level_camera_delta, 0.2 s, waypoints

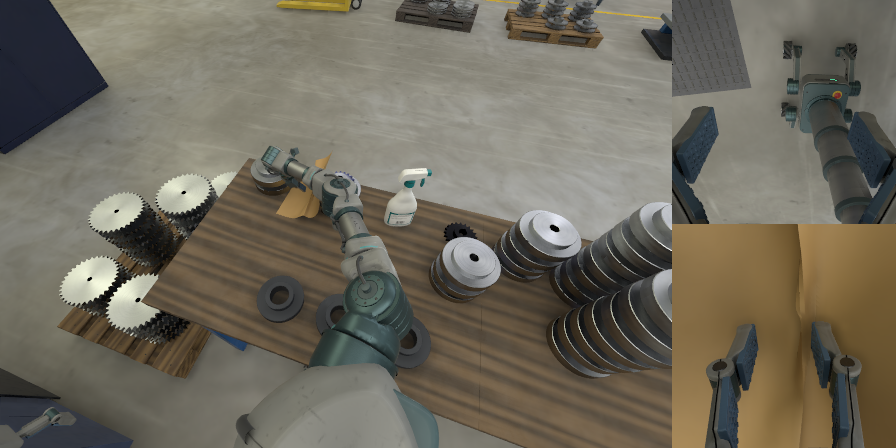R -108 812 744, 45 87 21, 89 -43 -17, 42. L -529 639 -58, 0 100 0, 46 0 89, 96. Base. Head -63 55. Camera 867, 0 82 57, 100 0 0

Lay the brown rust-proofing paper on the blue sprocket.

R505512503500500500500 L499500500500500500500 B500500500 E501500
